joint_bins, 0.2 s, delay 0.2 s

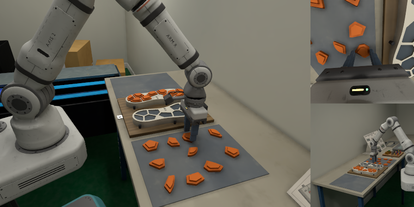R joints 35 31 109 0 41 -12, 476 -290 16, 0 0 -100, 39 92 0, 44. Torso joints 464. Base. Camera 27 -656 456, 54 68 -50, 79 -61 2

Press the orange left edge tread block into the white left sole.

128 128 128 128 128 128 63 128 128 128 128
